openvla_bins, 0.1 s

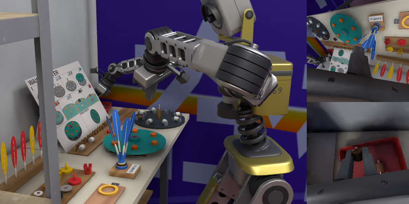R -308 1 1890, -63 74 25, 6 -28 96, 18. L -10 -19 1108, -13 63 77, -71 48 -51, 0. Base. Camera 582, 1 -96 -28

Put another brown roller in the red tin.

128 135 130 128 128 128 1 128 128 128 128 128 128 0 128 128 128
